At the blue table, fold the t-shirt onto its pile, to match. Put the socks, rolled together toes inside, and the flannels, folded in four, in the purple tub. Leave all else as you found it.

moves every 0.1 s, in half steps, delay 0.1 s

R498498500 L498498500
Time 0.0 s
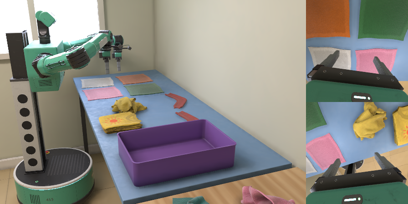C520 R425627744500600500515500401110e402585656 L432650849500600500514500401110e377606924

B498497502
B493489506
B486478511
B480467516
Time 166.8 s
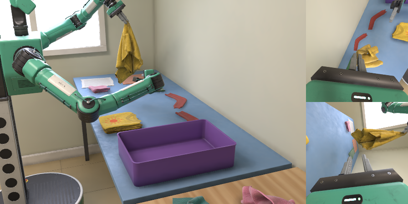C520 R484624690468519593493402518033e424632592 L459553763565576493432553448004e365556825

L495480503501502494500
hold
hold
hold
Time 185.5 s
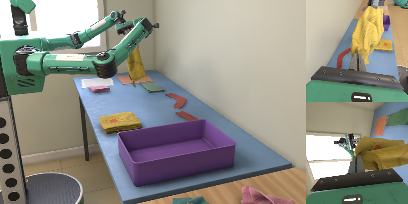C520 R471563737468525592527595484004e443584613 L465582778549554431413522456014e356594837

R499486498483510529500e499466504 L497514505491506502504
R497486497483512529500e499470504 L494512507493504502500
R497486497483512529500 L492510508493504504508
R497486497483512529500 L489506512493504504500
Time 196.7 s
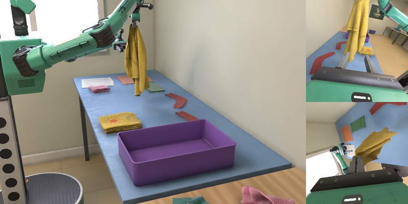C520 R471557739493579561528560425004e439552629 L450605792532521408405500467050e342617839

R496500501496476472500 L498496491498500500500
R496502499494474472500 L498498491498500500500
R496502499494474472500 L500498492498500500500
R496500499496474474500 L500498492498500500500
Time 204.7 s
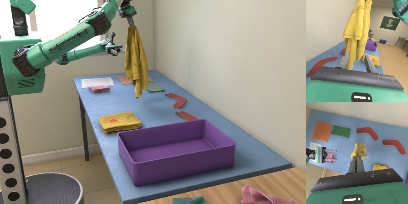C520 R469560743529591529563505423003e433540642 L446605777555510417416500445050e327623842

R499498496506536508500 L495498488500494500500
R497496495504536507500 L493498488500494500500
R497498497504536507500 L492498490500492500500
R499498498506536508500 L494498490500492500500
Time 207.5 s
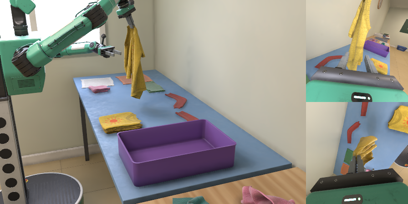C520 R469560743534593515441534427003e429533647 L440605769575510435435500424050e317612848

hold
hold
hold
hold
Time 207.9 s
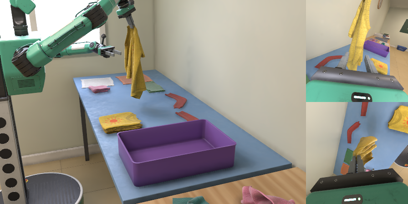C520 R469560743534593515441534427003e429533647 L440605769575510435435500424050e317612848

hold
hold
hold
R499498498502508500500e496496507 L499498494503494503500
R499498496504514501500 L502496490503488505500e509442513
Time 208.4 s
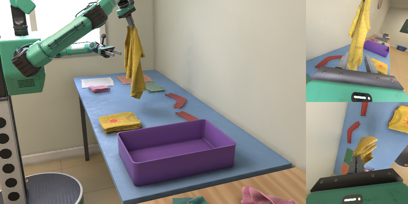C520 R469560743534593515439534428003e428533648 L440605768576511436436500423050e317609848

R497498495504516501500 L500494490503486505500e510448509
R499498494504516501500 L499494487503488505500
R499498496503518503500 L501496488503486505497
R499500498503524503500 L503496486502482507500
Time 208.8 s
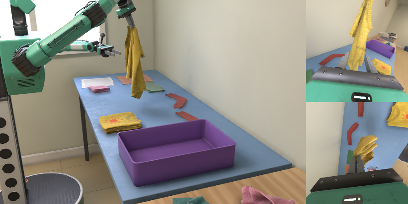C520 R469560742535593513430535437003e428532648 L441605766581515444443499418047e319604849

R500500498504528501500 L506494485504476509500
R501498496506530501500 L504492484504474509500
R499496494507530504500 L504490482504474509497
R498496493507530504500 L504492482504474509500
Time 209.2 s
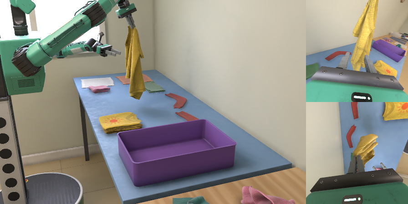C520 R470560742535593509418535456003e427531650 L442603763589523460459498409044e326614845

R499498496506530501500 L504494482504474509500
R499498496506530501500e492494515 L504492484504476507500
R499498496506528501500 L503492486504476507497
R499498496506524501500 L501494486504478507500
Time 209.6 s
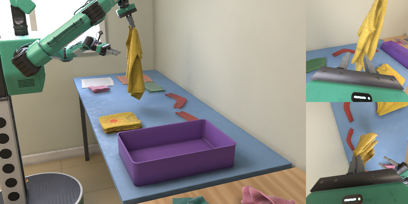C520 R470560742535593505409535476003e425530652 L443602761593529478477499403041e337619840

R499500496503522503500 L501494486504482507500
R499500496503520503500 L501496486502484507500
R499498498504516501500 L500496490501488504500
L499496494501494502500
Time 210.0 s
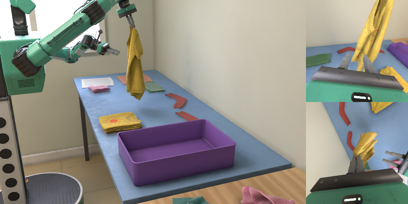C520 R470560742534594503406534491003e425530654 L444602758594534490489500401041e346619836

hold
hold
hold
hold
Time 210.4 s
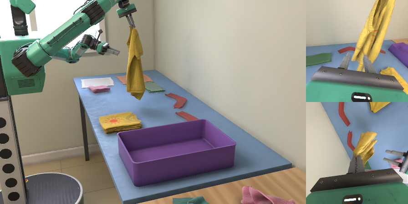C520 R470560742534594503407534492003e425530654 L444601758593534491490500401041e347619836

hold
hold
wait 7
L508498494
L516500492500500498500
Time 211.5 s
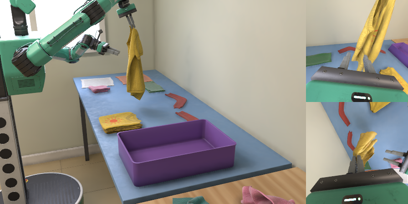C520 R470560742534594503407534492003e425530654 L445602758593534490490500401041e348619835

L523502489
L527504490499500498500
L531504491499500496500
L533506491
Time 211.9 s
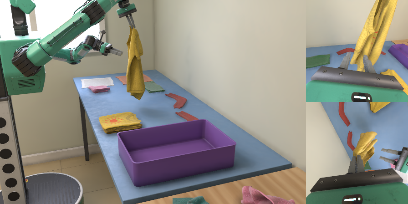C520 R470560742534594503406534492003e425530654 L451603757594532490490500401041e351621832

L535506492501500496500
L534506494499500496500e515506487
L532508495499500496500e513504491
L528506496499500496500
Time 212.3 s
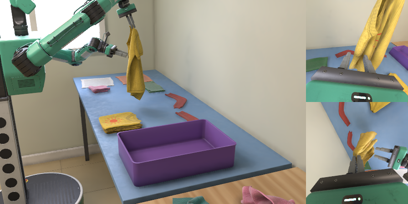C520 R470560742534594503406534492003e425530654 L459605756595530490490500401041e354623830

L522506495501500496500
L517506498
L509502498500500498500
hold
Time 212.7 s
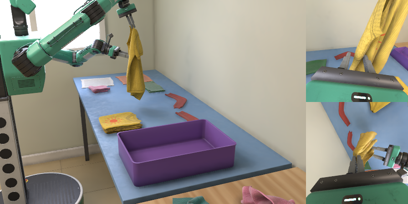C520 R470560742534594503406534492003e425530654 L463606755596528490490500401041e356624828

L499498498
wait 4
L503498497500500500491
L507500498500500500481
L507500496
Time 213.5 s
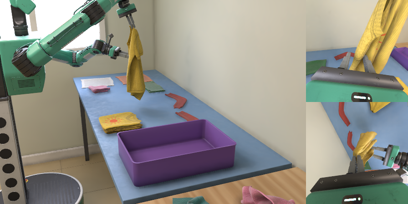C520 R470560742534594503407534492003e425530654 L464606755596528490490500401024e356625828

L505500497
L502498499
L500498498
hold
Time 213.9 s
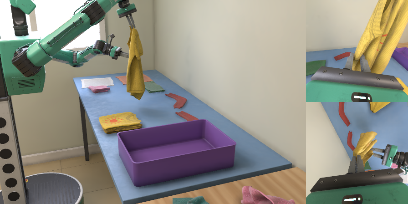C520 R470560742534594503406534492003e425530654 L465607755596528490490500401022e357625827

L499498498500500500490
hold
hold
hold
